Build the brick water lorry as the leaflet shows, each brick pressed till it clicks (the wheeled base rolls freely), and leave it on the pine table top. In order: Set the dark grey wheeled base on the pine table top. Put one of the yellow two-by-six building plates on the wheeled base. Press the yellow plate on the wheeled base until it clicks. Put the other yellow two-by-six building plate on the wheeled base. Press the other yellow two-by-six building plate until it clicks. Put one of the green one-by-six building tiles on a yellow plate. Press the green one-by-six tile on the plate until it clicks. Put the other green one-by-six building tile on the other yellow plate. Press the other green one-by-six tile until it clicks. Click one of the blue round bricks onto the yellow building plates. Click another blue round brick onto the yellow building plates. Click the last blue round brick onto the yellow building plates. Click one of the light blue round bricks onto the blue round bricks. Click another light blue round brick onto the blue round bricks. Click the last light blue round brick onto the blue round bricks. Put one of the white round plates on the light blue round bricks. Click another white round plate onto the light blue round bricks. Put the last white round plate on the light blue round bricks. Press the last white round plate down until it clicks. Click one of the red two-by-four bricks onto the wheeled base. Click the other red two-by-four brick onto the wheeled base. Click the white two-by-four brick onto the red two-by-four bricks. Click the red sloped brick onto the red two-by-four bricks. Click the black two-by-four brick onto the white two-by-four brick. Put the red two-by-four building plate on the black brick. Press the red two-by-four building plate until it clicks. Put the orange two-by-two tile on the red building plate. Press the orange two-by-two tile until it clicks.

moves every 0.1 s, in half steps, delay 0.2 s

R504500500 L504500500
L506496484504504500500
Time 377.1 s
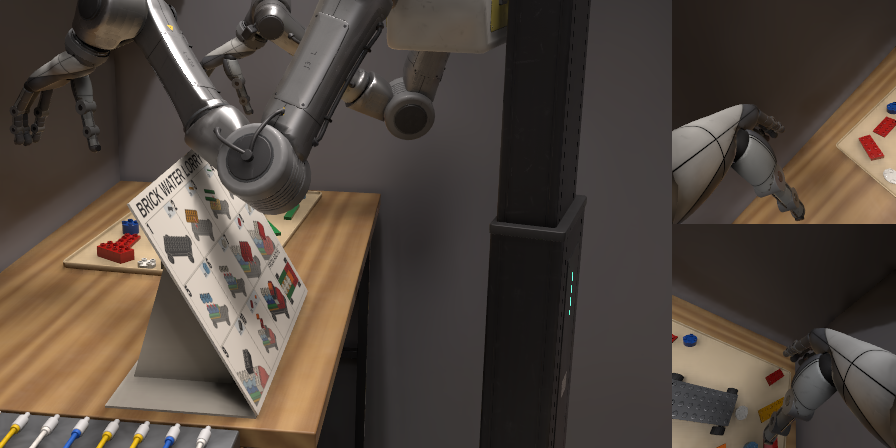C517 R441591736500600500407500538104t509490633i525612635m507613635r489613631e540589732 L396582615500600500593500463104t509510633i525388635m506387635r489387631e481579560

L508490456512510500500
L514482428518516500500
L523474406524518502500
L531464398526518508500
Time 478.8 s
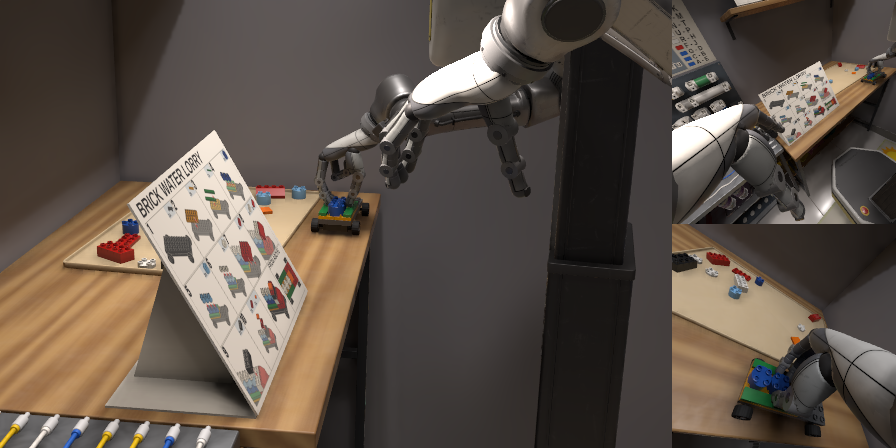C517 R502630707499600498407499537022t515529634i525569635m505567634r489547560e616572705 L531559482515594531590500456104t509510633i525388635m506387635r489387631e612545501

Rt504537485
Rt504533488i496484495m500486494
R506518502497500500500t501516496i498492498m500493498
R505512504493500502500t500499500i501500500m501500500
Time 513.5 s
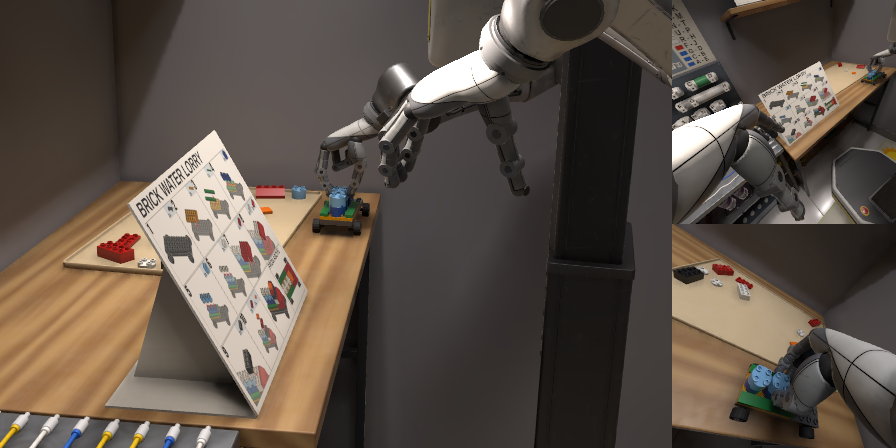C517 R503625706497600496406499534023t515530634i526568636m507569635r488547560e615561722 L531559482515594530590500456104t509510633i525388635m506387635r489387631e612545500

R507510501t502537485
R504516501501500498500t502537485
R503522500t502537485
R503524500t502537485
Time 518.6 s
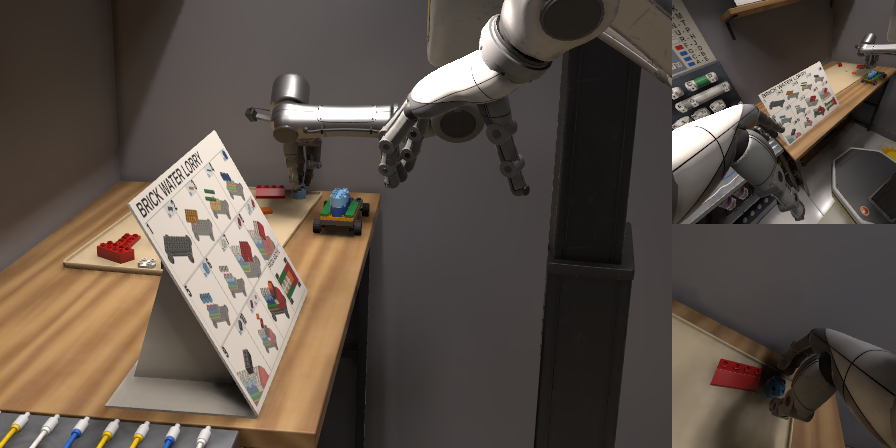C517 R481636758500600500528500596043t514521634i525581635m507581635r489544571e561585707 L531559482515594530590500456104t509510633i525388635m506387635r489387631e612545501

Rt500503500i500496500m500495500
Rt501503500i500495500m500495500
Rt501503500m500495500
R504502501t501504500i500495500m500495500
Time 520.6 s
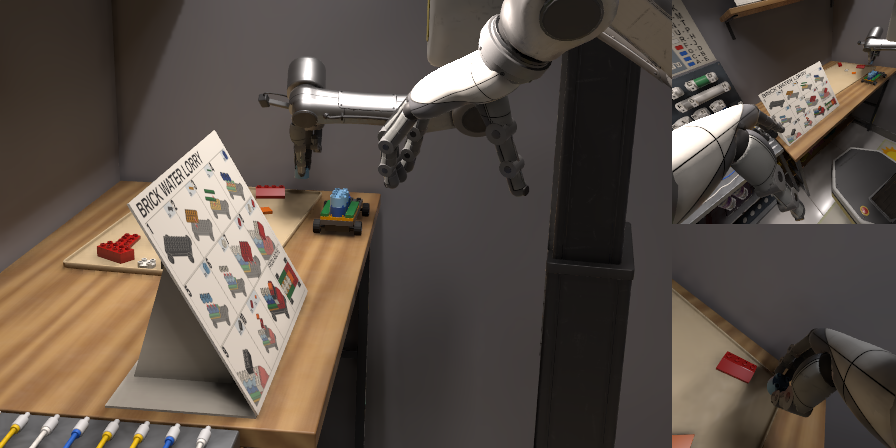C517 R483625753500600501499499600023t515529634i526568635m506569635r489545562e574582712 L531559482515594530590500456104t509510633i525388635m506387635r489387631e612545501

R536474438497440500500t504536485e567460533
R539480438497440500500t504536485e563456531
R541488435499438502500t504536485e561454530
R541496435499440502500t504536485e554452529
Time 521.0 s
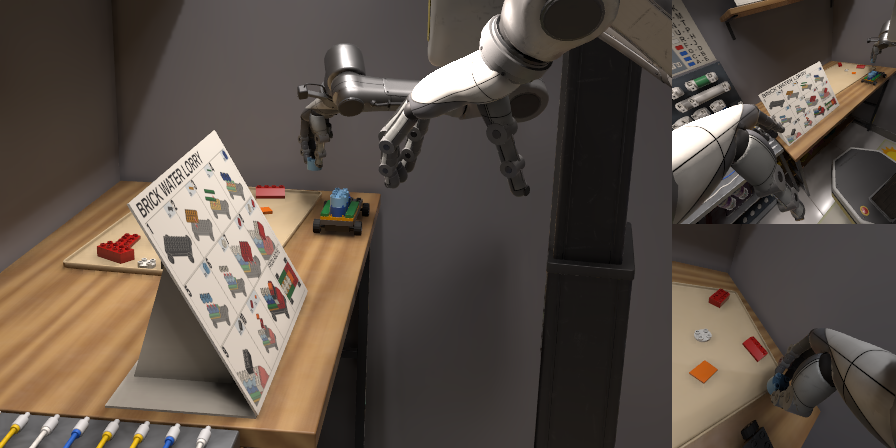C517 R490617740500600501456499590023t515530634i526568635m507569635r489546560e593575717 L531559482515594530590500456104t509510633i525388635m506387635r489387631e612545501

R540502434497440500500t504536485
R540504434497440500500t504536485
R539510441499448502500t504536485
R532516451499460502500t504536485
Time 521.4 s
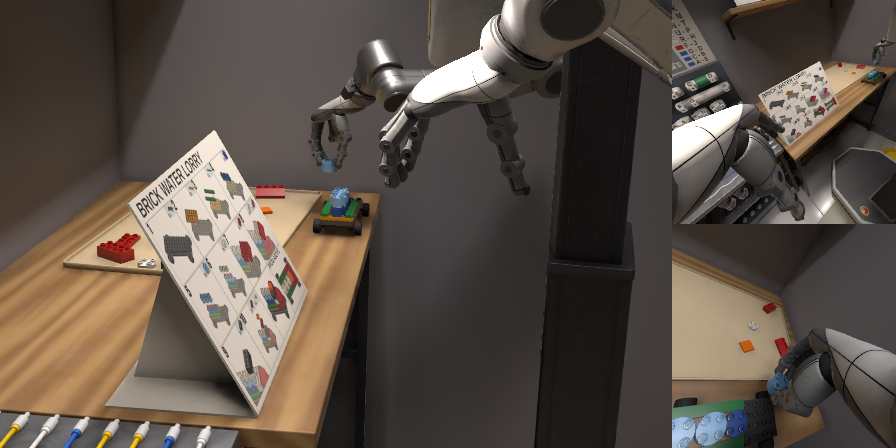C517 R498615725499600501421499562023t515530634i526568635m507569635r489546560e609564723 L531559482515594530590500456104t509510633i525388635m506387635r489387631e612545501

R521516470497476500500t504536485
R511510488497490500500t504536485
Rt504536485
Rt504536485
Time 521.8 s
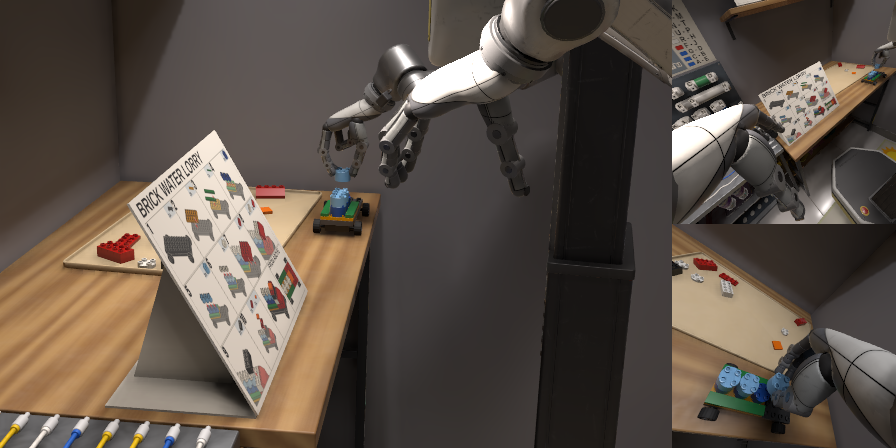C517 R504617715499600501407499536023t515530634i526568635m507569635r489546560e617556725 L531559482515594530590500456104t509510633i525388635m506387635r489387631e612545501

R503502503t504536485
Rt504536485
Rt504536485
Rt504536485
Rt504536485
Rt504536485
Rt504536485
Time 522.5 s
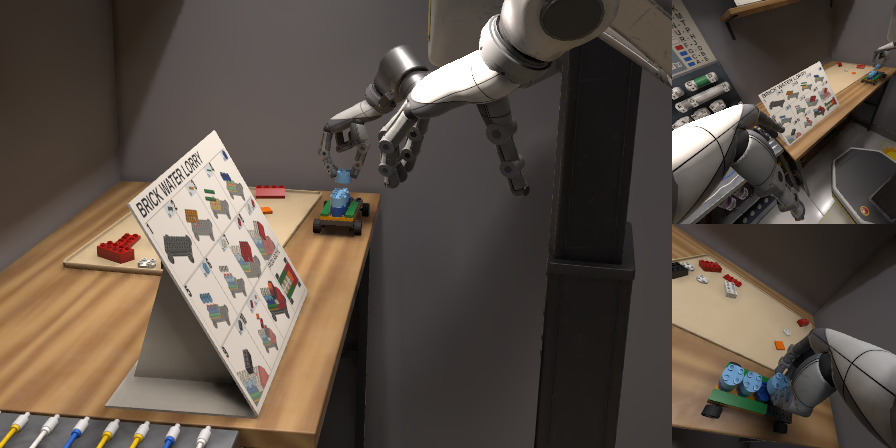C517 R505617715499600500406499535023t515530634i526568635m507569635r489546560e617556725 L531559482515594530590500456104t509510633i525388635m506387635r489387631e612545501

Rt504536485
R503512500500496500500t504536485
R501526498497492500500t504536485
R501528498497494500500t504536485
R503520497t504536485
R503514497t504536485
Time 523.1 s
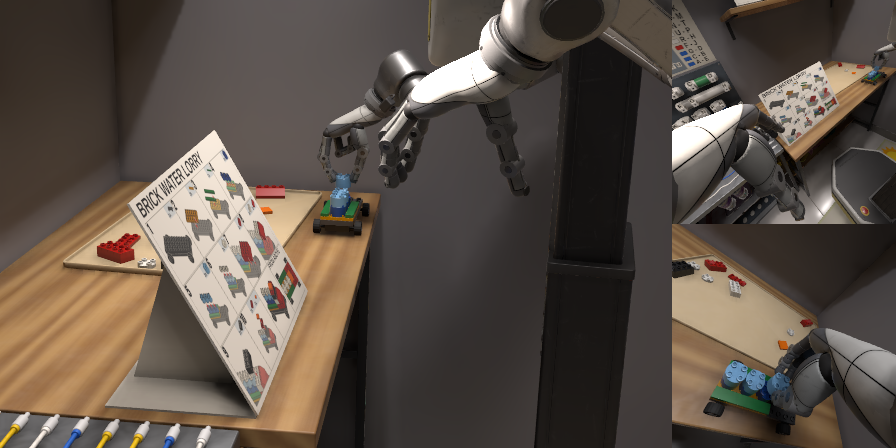C517 R504621714499600499405499532023t515530634i526568635m507569635r489546560e617556725 L531559482515594530590500456104t509510633i525388635m506387635r489387631e612545501

R504512498t504536485m499480491
R503510500t504536485
R503508500t504536485
Rt504536485
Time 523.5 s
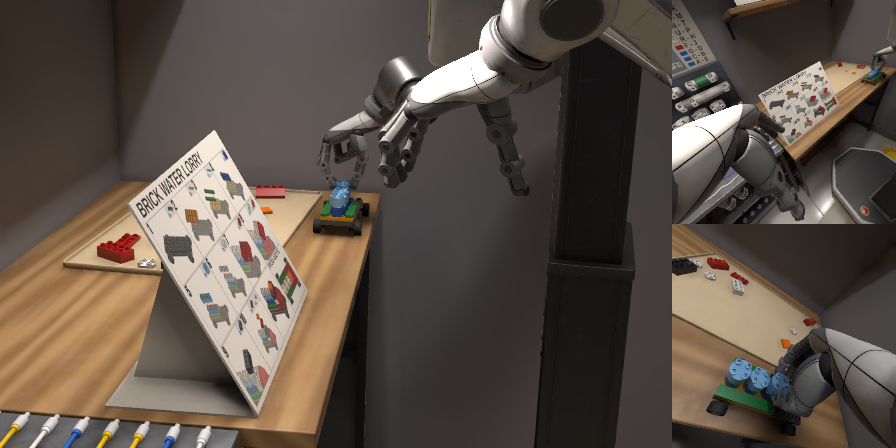C517 R504623713499600499405499531023t515530634i526568635m508569635r489546560e616557724 L531559482515594530590500456104t509510633i525388635m506387635r489387631e612545501

Rt504536485
Rt504536485
Rt504536485
Rt504536485
Rt504536485
R503504503t504536485
R503506503t504536485
R504508501t504536485
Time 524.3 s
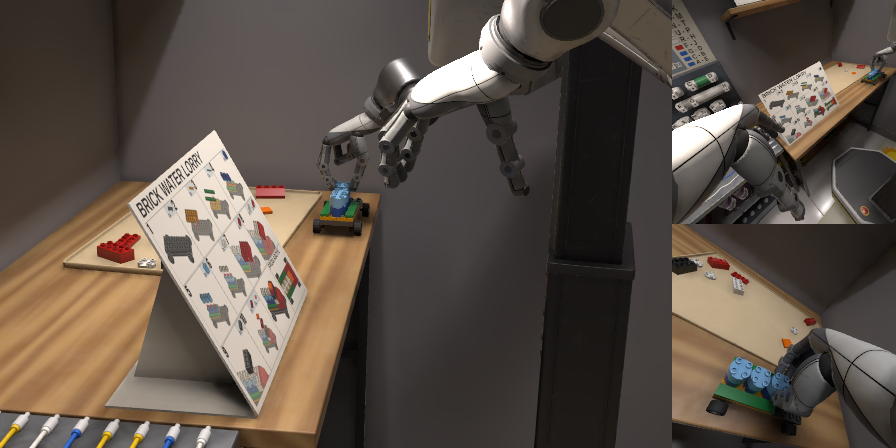C517 R504624713499600499405499531023t515530634i527568635m508569635r489546560e616558724 L531559482515594530590500456104t509510633i525388635m506387635r489387631e612545501

R502508501t504536485
Rt504536485
R503506503t505536485
R507506501t505536485
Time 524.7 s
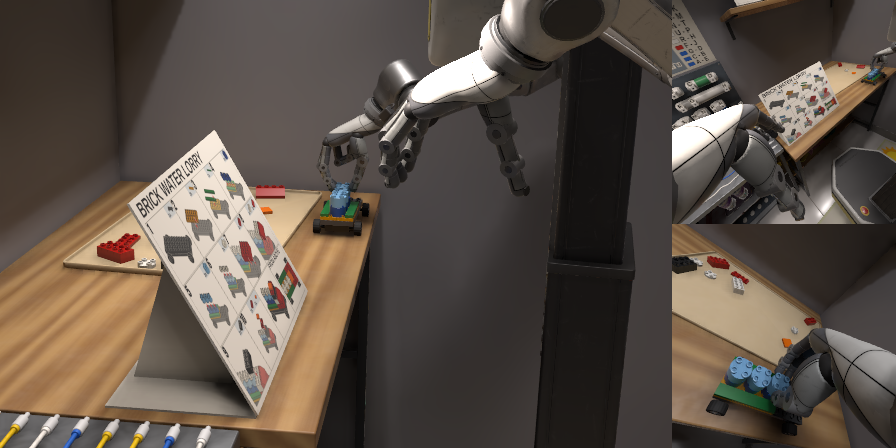C517 R504624713499600499405499531023t515529634i526568635m508569635r489546560e616558724 L531559482515594530590500456104t509510633i525388635m506387635r489387631e612545501

R507512501t505536485
R504518501t505536485
R504522501t505536485
R504524501t505536485
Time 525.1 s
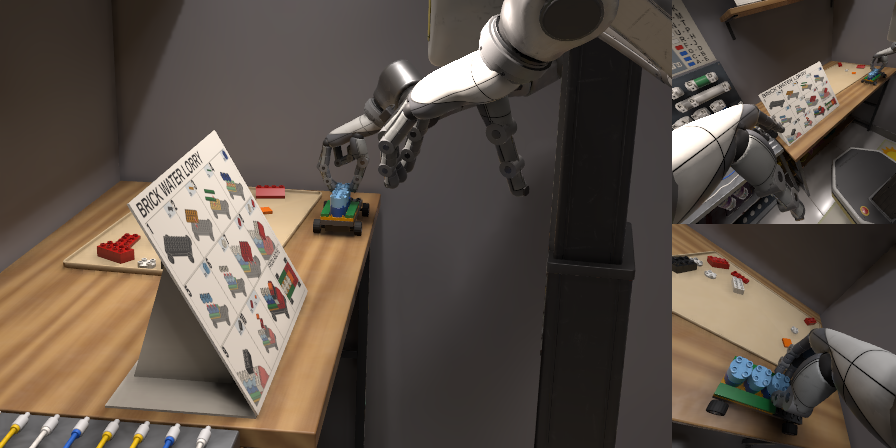C517 R504625713499600499405499531023t515530634i526568635m508569635r489546560e617558723 L531559482515594530590500456104t509510633i525388635m506387635r489387631e612545501

R504524501t505537485
Rt504537485m498482492
Rt504537485
Rt504537485
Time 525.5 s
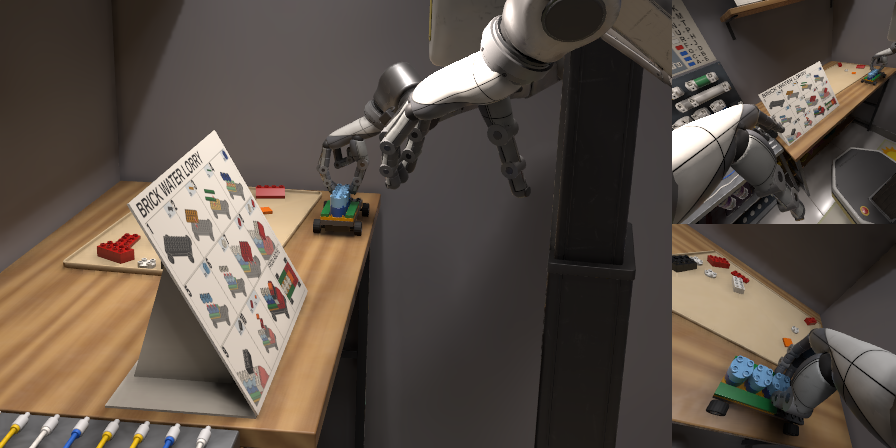C517 R504625713498600500405499531023t515529634i526567635m508568635r489546560e616559723 L531559482515594531590500456104t509510633i525388635m506387635r489387631e612545501

Rt504537485
R506520502t502522494i498490497m499490496e481506507
R506514502t500502500i500499500m500499500e481504510
R506508502t500499500i500501500m500501500e482506508
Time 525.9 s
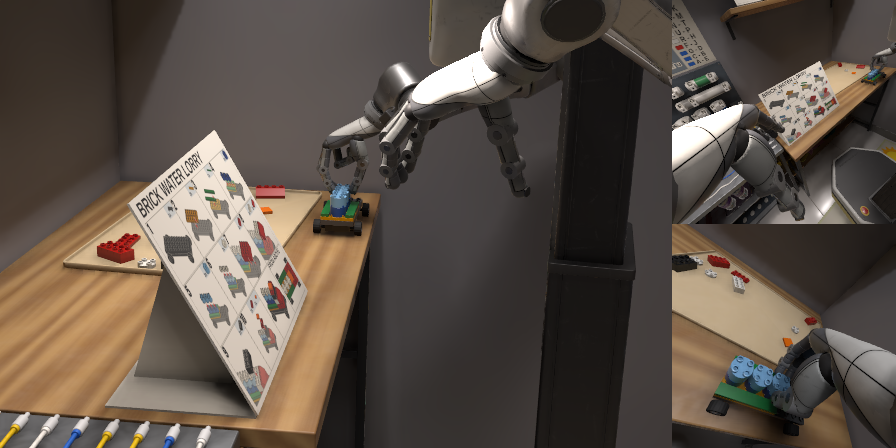C517 R504625713499600499405499531023t515529634i526567635m507568634r489546560e616559723 L531559482515594530590500456104t509510633i525388635m506387635r489387631e612545501

R504502501e483506507
R504496501t500500499i500501500e483504507
Rt500500499m500501500
Rt499497500i500504500m500504500
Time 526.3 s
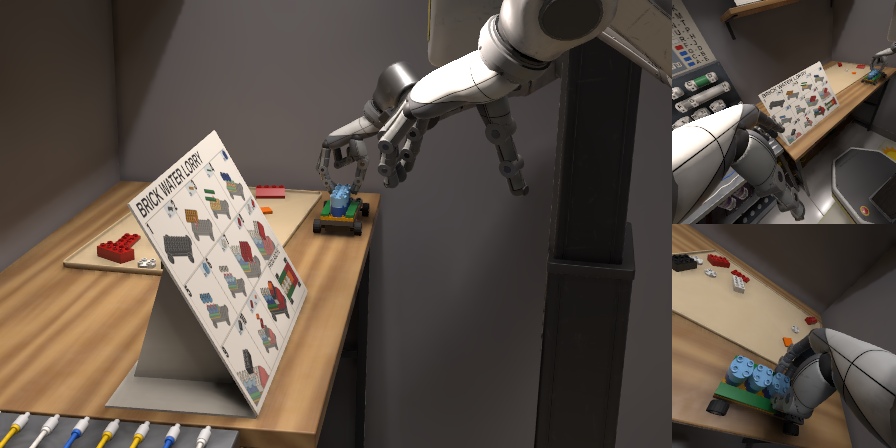C517 R504625714499600499405499531027t515526634i527570635m507570635r489546560e616558724 L531559482515594530590500456104t509510633i525388635m506387635r489387631e612545501

Rt499494500i499510500m500510500r500498505
Rm500508500r500497507
Rt500498500i499505500r500497507
Rr500499506
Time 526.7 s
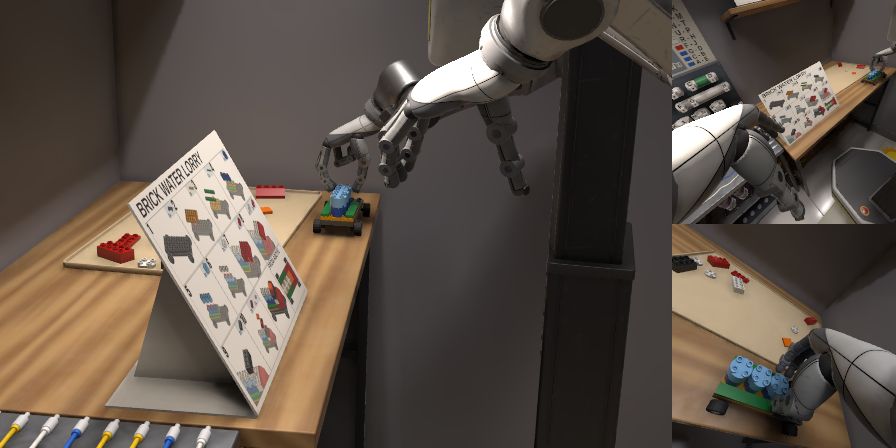C517 R504625714499600499405499531038t514522634i526576635m507577635r489545563e616557724 L531559482515594530590500456104t509510633i525388635m506387635r489387631e612545501

Rm499500500r500500504
hold
Rr500500502
Rr500500501
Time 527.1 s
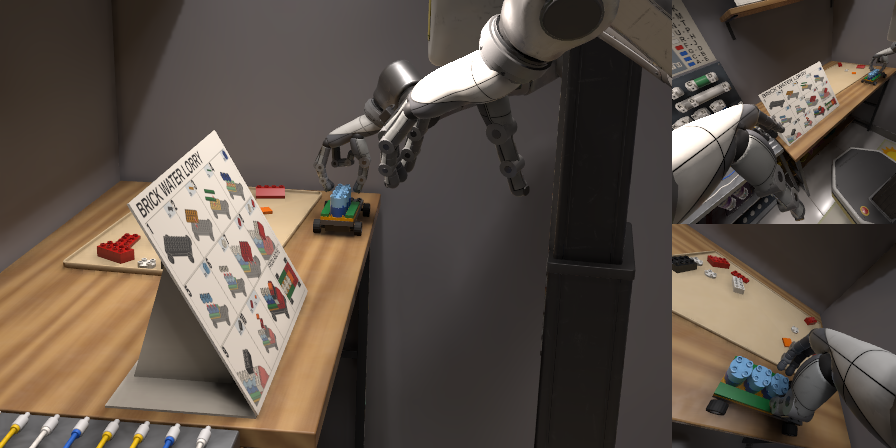C517 R504625714499600499405499531041t514522634i526579635m507579635r489543570e616557724 L531559482515594530590500456104t509510633i525388635m506387635r489387631e612545501

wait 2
R504484501
R504466501
R503460500
R502464501
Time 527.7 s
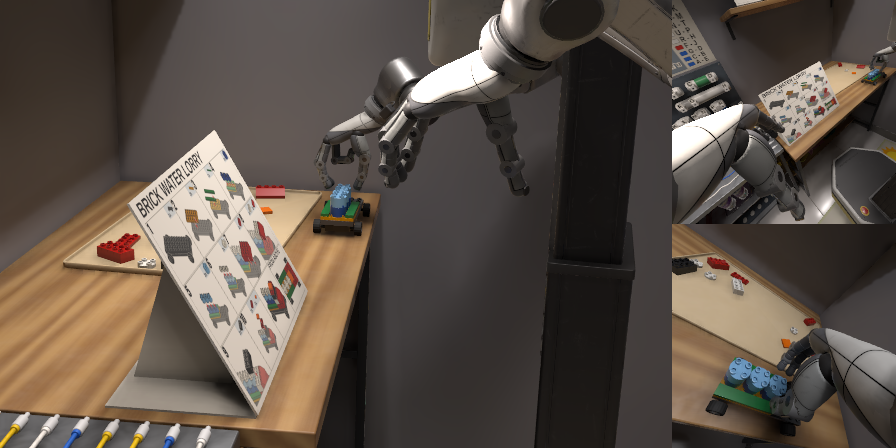C517 R504622714499600499405499531041t514522634i526579635m506579635r489543571e616557725 L531559482515594530590500456104t509510633i525388635m506387635r489387631e612545501

R503478503
hold
hold
hold
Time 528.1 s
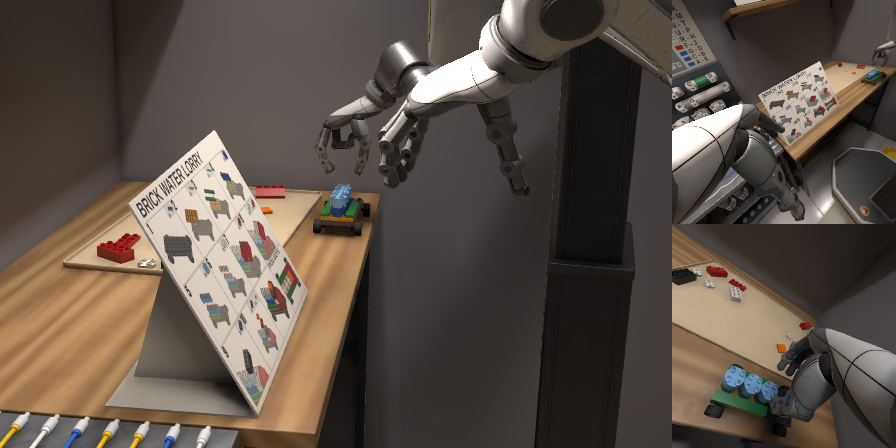C517 R504615713499600499405499531041t514522634i526579635m506579635r489543571e617553728 L531559482515594530590500456104t509510633i525388635m506387635r489387631e612545501

Re483520495
R502502501e491546465
Re496568438
Re493574427
Re487572422
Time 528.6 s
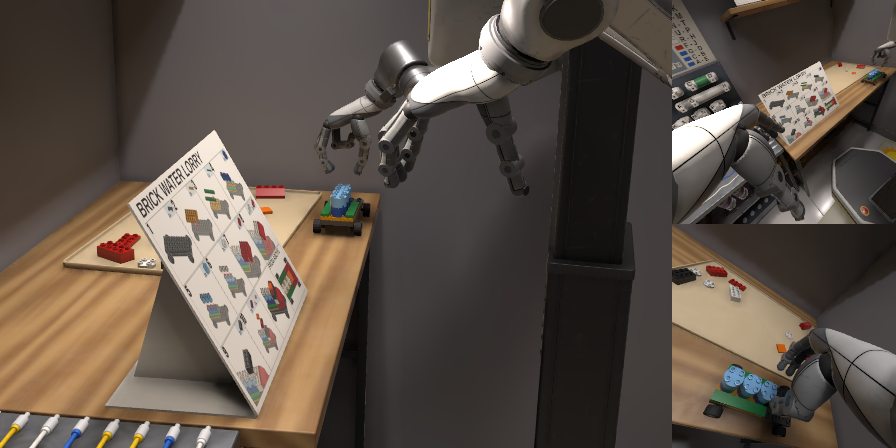C517 R504615714499600499405499531041t514522634i526579635m506579635r489543571e618557724 L531559482515594530590500456104t509510633i525388635m506387635r489387631e612545501

Re479572418
Re471570415
Re463566414
Re455564412
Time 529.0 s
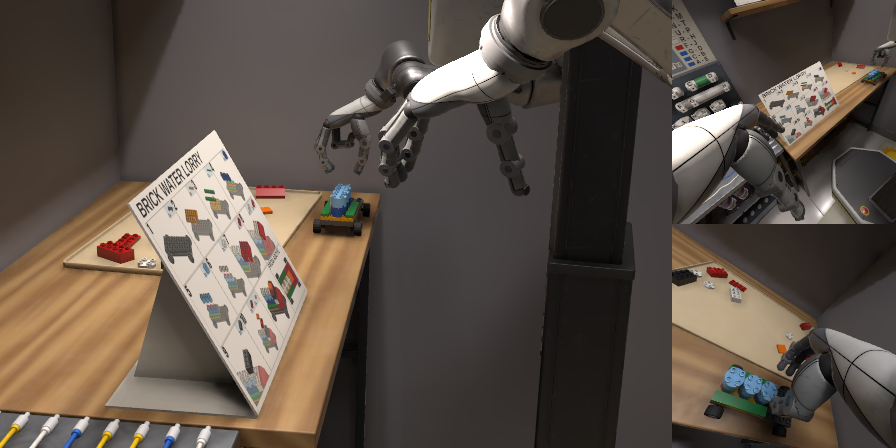C517 R504615714499600499405499531041t514522634i526579635m506579635r489543571e619570706 L531559482515594530590500456104t509510633i525388635m506387635r489387631e612545501

Re449558415
Re457540446
hold
hold
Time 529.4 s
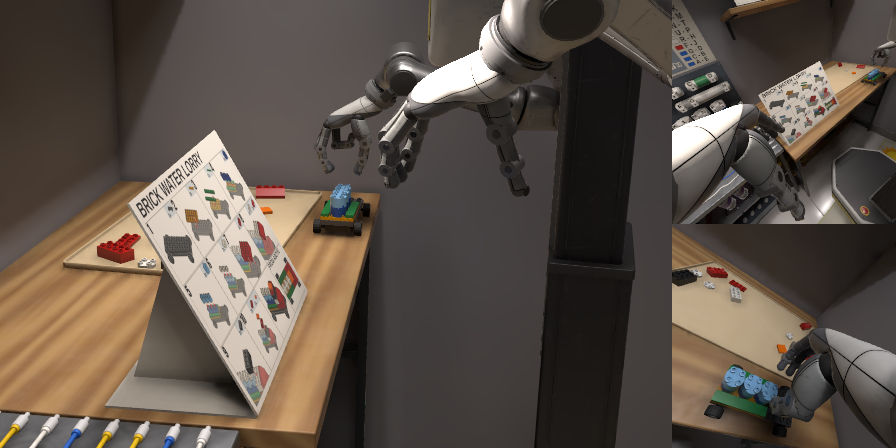C517 R504615713499600499405499531041t514522634i526579635m506579635r489543571e615581686 L531559482515594530590500456104t509510633i525388635m506387635r489387631e612545501

hold
hold
Ri500501500
Rt499496501i499506501m500494498
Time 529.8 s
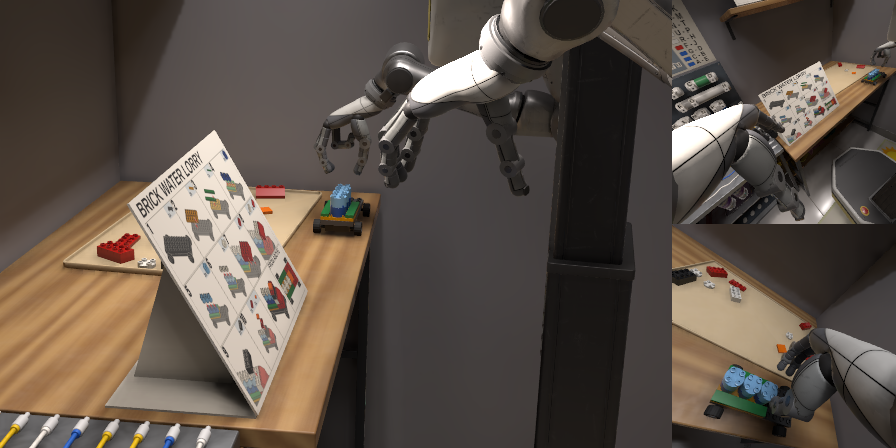C517 R504615714499600499405499531041t514522634i526579635m506579635r489543571e613583683 L531559482515594530590500456104t509510633i525388635m506387635r489387631e612545501

Rt498486502i497517502m499478484
Rt496477501i493526500m499472466
Rt496476499i494525498m500476452
Rt497481497i494517497m501488466
hold
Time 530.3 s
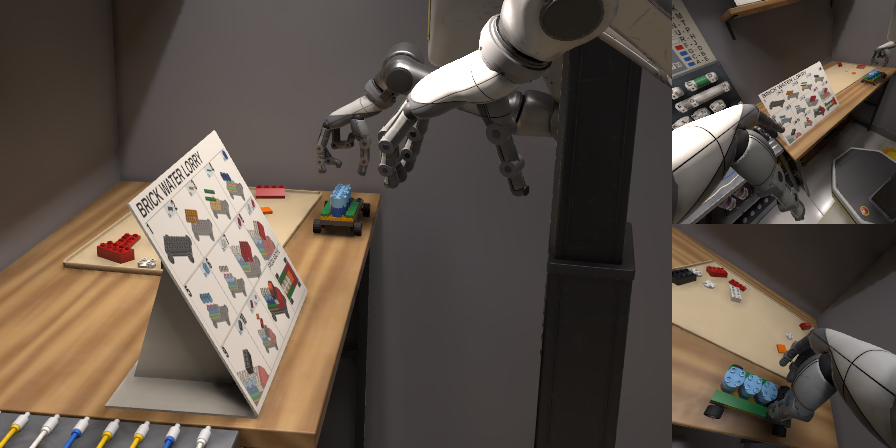C517 R504615713499600499405499531051t512509636i523595637m506558619r489543571e613583683 L531559482515594530590500456104t509510633i525388635m506387635r489387631e612545501

Rt499495499m501499494
Rm500501495
Rm500501496
hold
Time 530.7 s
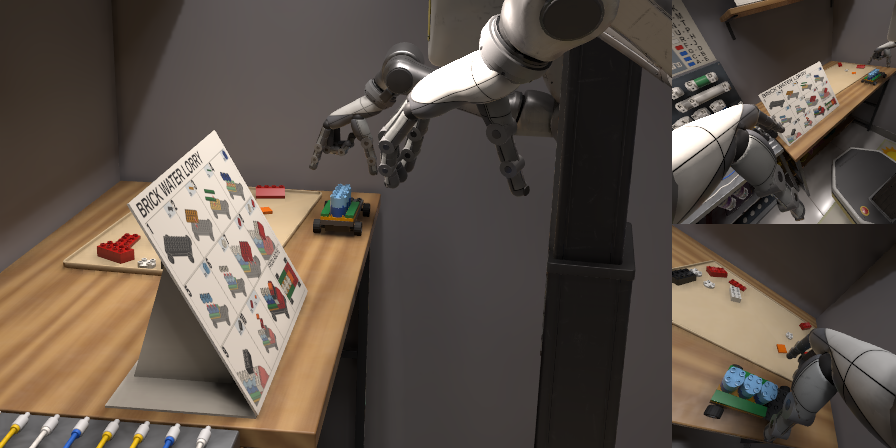C517 R504615713499600499405499531073t509490633i517612634m507546584r489543571e613583683 L531559482515594530590500456104t509510633i525388635m506387635r489387631e612545501

hold
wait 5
R479502511503496500500t500502500i499495501
R450504520503492500500t501506501i500492501
R418504532504490498500t502509501i500490501
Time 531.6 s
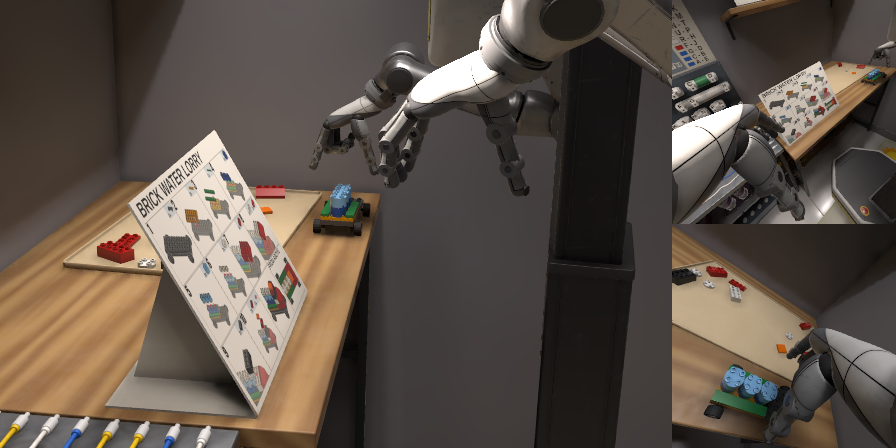C517 R504615714499600499405499531074t509490633i517612634m507547580r489543571e613583683 L531559482515594530590500456104t509510633i525388635m506387635r489387631e612545501

R395506541507486498500t502510500i500490500
R384518547508484499500t502510500i500490499
R382532546508484499500t502510498i500489496
R385540546508484499500t502510495i500489492
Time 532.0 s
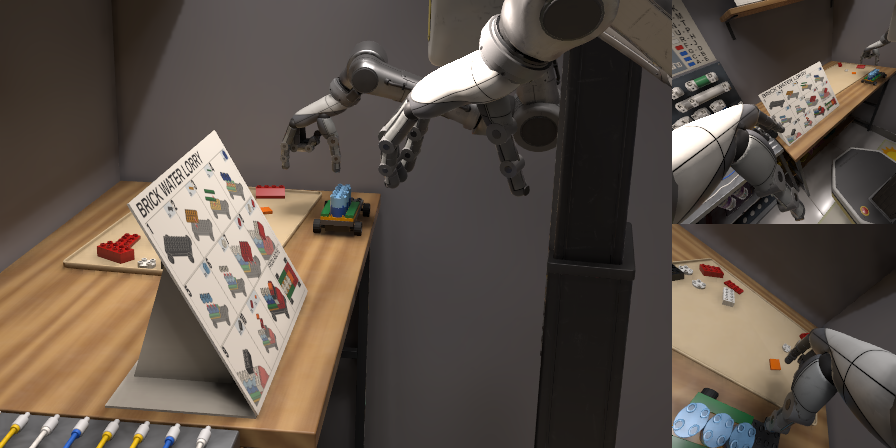C517 R484616721500600504403500522056t510501634i516599635m507547580r489543571e597586695 L531559482515594530590500456104t509510633i525388635m506387635r489387631e612545501

R387544544508486499500t502510493i500495495
R389546544510486501500t501505495i500496495
R396548539509486502500t501504495i500498497e379488519
R427546529506488502500t500503500i500497499e404490506
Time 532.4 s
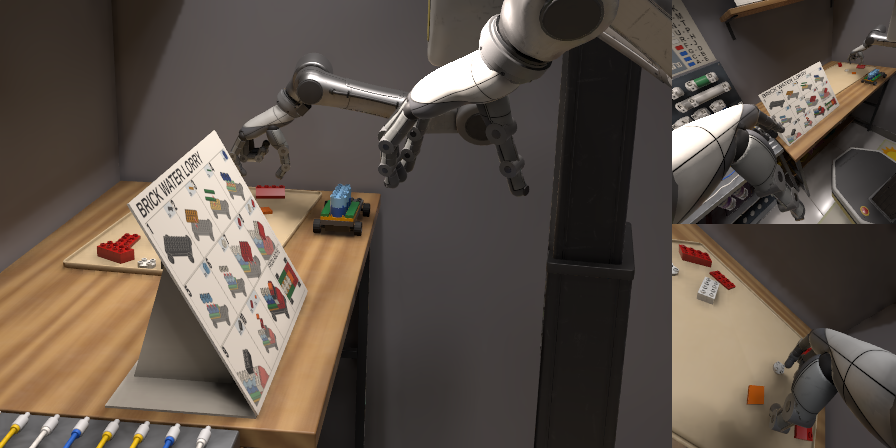C517 R459625731502600509401501511037t513514628i516587629m507547580r489543571e573585706 L531559482515594530590500456104t509510633i525388635m506387635r489387631e612545501

R457542515504492501500t501509500i501491499m500500497r500501498e433494497
R483528507t500501499i500500499m500499500r500501500e459496496
Rt500502500i500497499m500499500
Rt500506499i501494498m500500498r500500498
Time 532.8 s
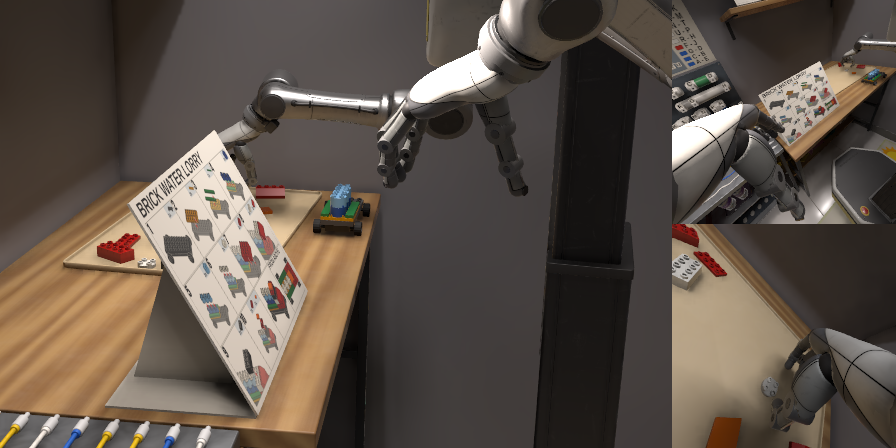C517 R444634736502599513400501504028t514520627i517581627m507547579r489544570e556583709 L531559482515594530590500456104t509510633i525388635m506387635r489387631e612545501

R504502501t500498499i500501500m500501501r500499501
Ri499505500
Rt499494498
hold
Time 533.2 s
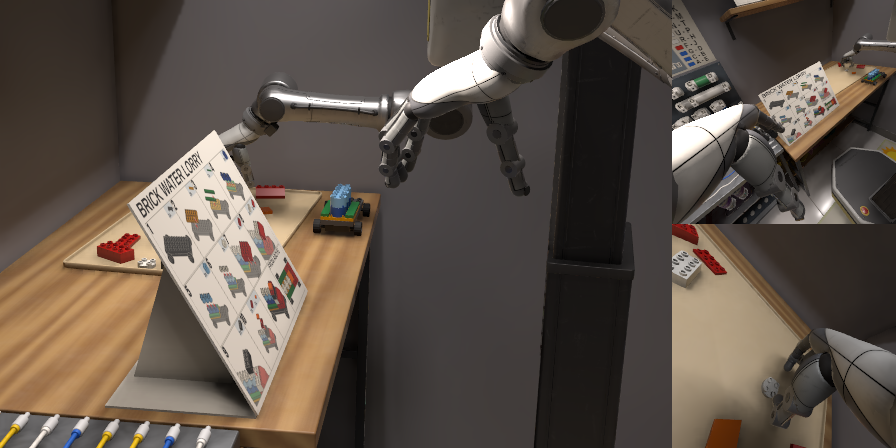C517 R444634736501599514400500504026t515521625i517579625m507547579r489543570e556583709 L531559482515594530590500456104t509510633i525388635m506387635r489387631e612545501

hold
R504518501t501503498i501497498
R504534501t501506498i501495498
R504540501
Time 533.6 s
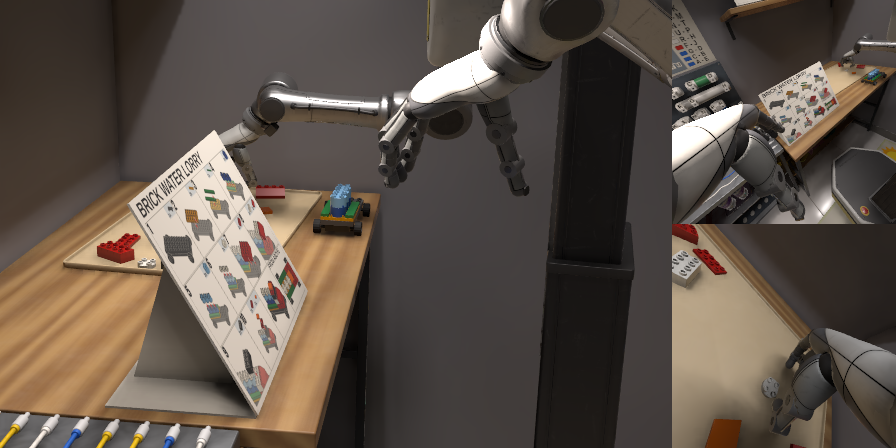C517 R444635737501599514400500504033t514517624i516585625m507547580r489543572e556583709 L531559482515594530590500456104t509510633i525388635m506387635r489387631e612545501

R503534500i500496500
R503524500t500501500i500495500
R503514500i500495500
Rt500501500i501495500
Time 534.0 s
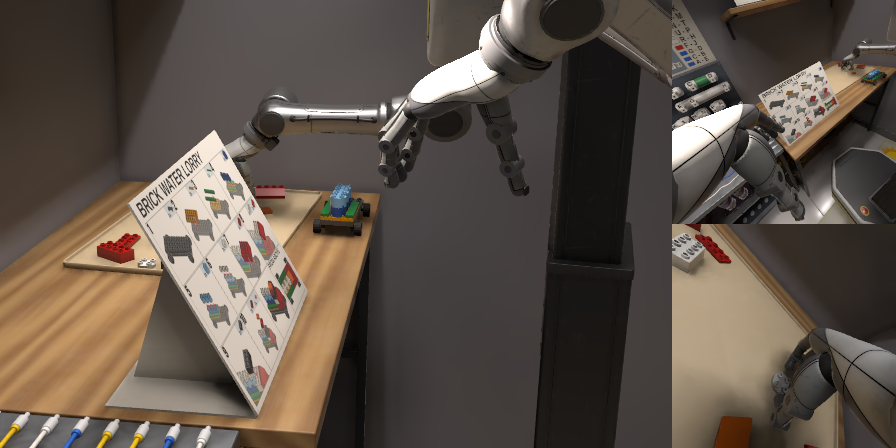C517 R444642736501599514400500504025t515522622i517579624m507547580r489543572e555584707 L531559482515594530590500456104t509510633i525388635m506387635r489387631e612545501

Rt501504500i501495500
Ri501495500
Rt501504500i501495500
Rt501504500i500495500
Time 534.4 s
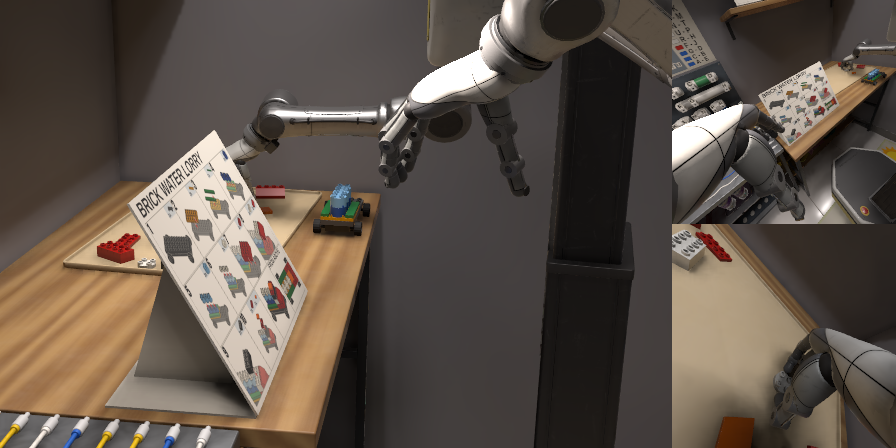C517 R444643736501599514400500504020t515524622i518573623m507547580r489543572e555584707 L531559482515594530590500456104t509510633i525388635m506387635r489387631e612545501

Rt501504500i500496500
Rt500501500i500499500
Rt500503499i500497498m500500499r500500498
Rt500504499i501496498m500500496r500500497
Rt500505499i501495498r500500497
Rt500504499m500500497r500500497
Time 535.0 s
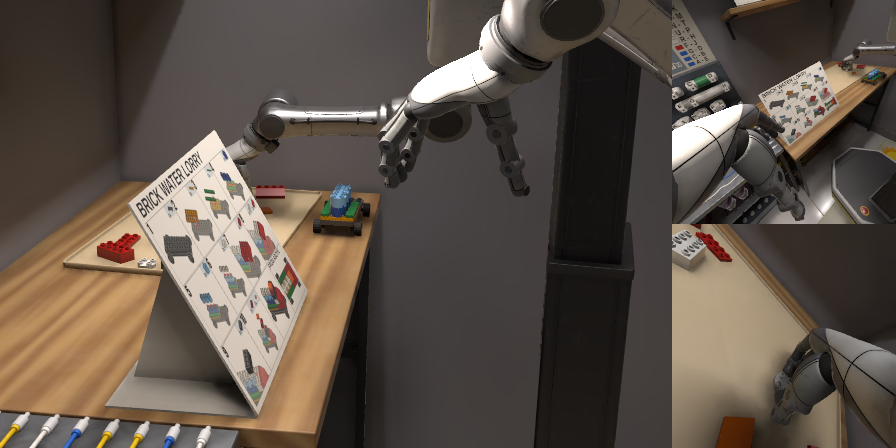C517 R444643736501599514400500504015t516528622i518570623m507547580r489543571e555584707 L531559482515594530590500456104t509510633i525388635m506387635r489387631e612545501

Rt500504499m500500497r500500497
R502498501t500504499i500496499m500500497
R502488501t500504500m500500497r500501498
R504472501
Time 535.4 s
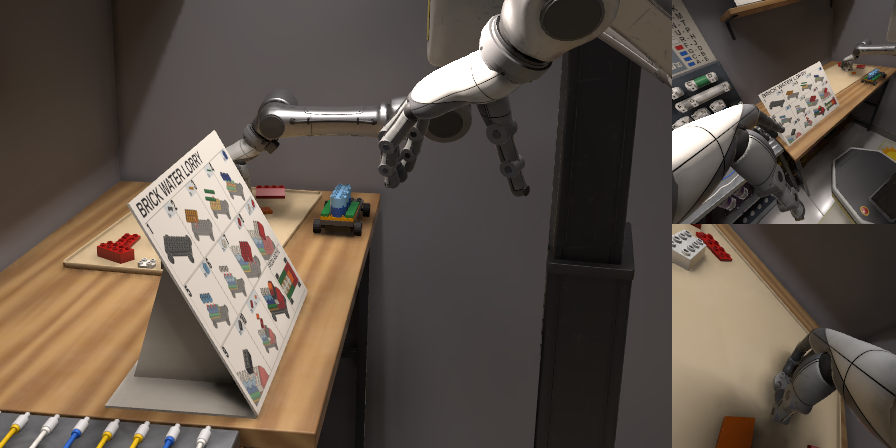C517 R444643736501599514400500504014t516528621i518569623m507547575r489543567e555584707 L531559482515594530590500456104t509510633i525388635m506387635r489387631e612545501

R506452500499502502500t500505499i501495499r500501498
R529442485496504502500t500506499i501494499m500500498r500501498
R560440465493504502500t500507498i501493498m500501497r500501498
R586446448490506502500t500508498i501492497m500500497r500501498
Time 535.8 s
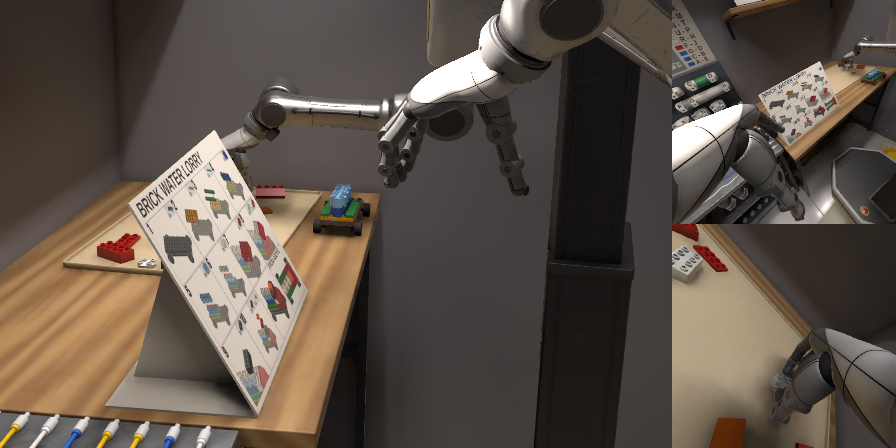C517 R445635736500599513400500505013t516529622i518569623m507547573r489544565e556584708 L531559482515594530590500456104t509510633i525388635m506387635r489387631e612545501

R600456438487506502500t500508498m500501497r500501498
R605464435489506501500t500508498r500501498
R606468434489506501500t500508498r500501498
R606472431489506501500t500508498m500500499
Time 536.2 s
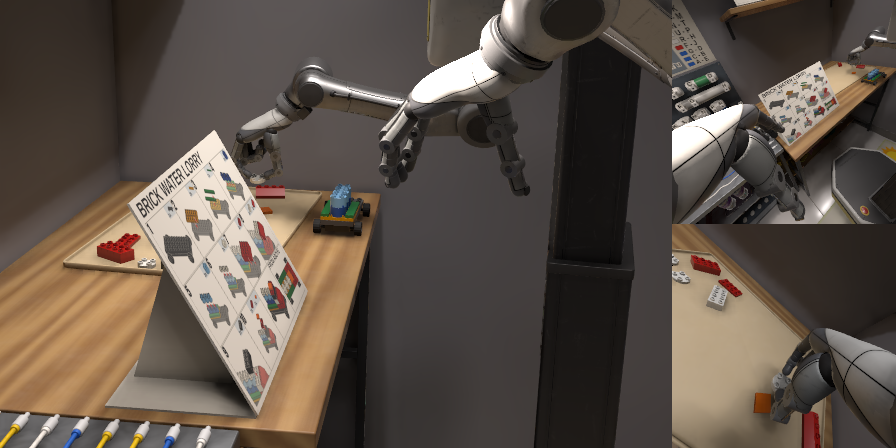C517 R463624724498600507400498509013t516529622i518569624m507548569r489546562e574586704 L531559482515594530590500456104t509510633i525388635m506387635r489387631e612545501

R607480429489506501500t500508498
R609490431487506499500t500508498
R606498434489506501500t500508498e579492434
R587508446492504501500t500508498e563492441
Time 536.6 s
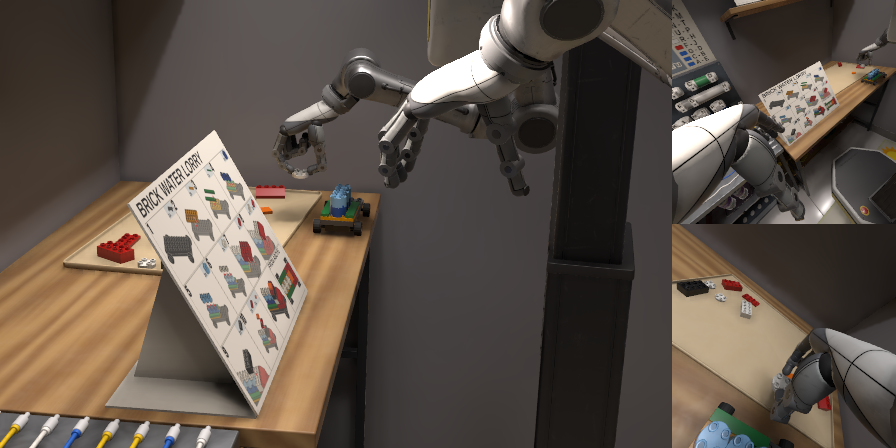C517 R486618709497600500401497514014t516529622i518569624m507548568r489546560e596587694 L531559482515594530590500456104t509510633i525388635m506387635r489387631e612545501

R563518462493502499500t500508498e538492456
R534518479t500508498e512498481
Rt500508498
Rt500508498
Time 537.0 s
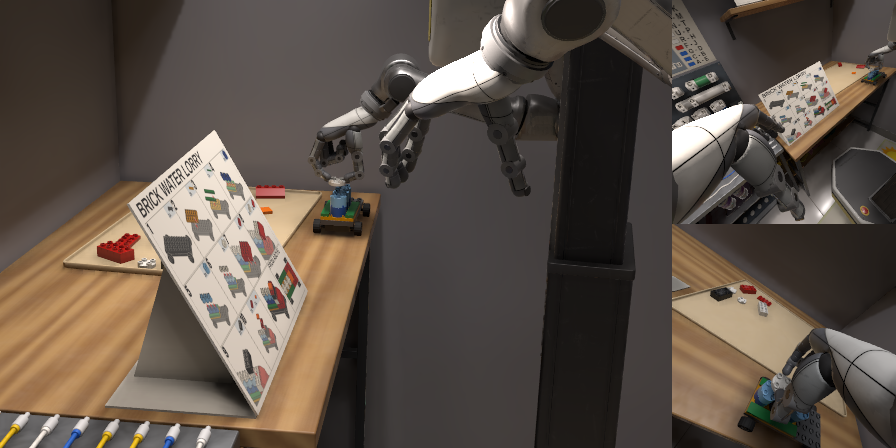C517 R502619698497600494401498517014t516529622i518569624m507548568r489546560e614583680 L531559482515594530590500456104t509510633i525388635m506387635r489387631e612545501

Rt500508498
R504502501t500508498
Rt500508498
Rt500508498
Rt500508498
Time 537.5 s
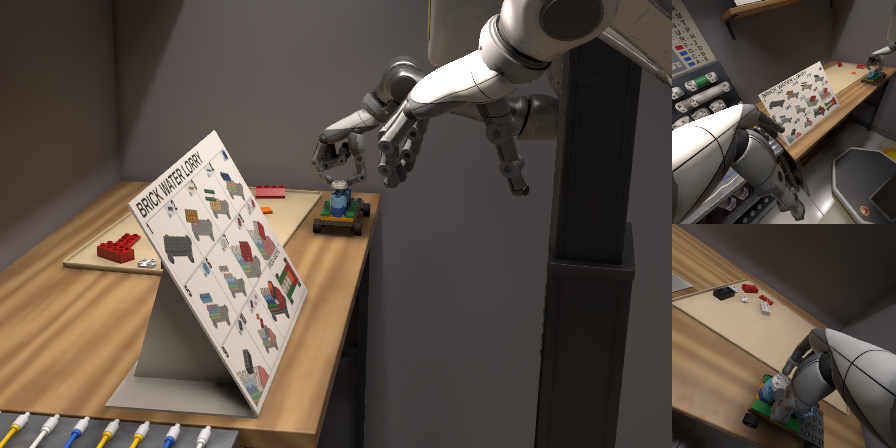C517 R502619698497600494401498517014t516529622i518569624m507548568r489546560e615583679 L531559482515594530590500456104t509510633i525388635m506387635r489387631e612545501

Rt500508498
Rt500508498
Rt500508498
Rt500508498
R500508500494500500500t500508498
R497516500490498499500t499508498
R499516502493498499500t499508498
R502512504t499508498
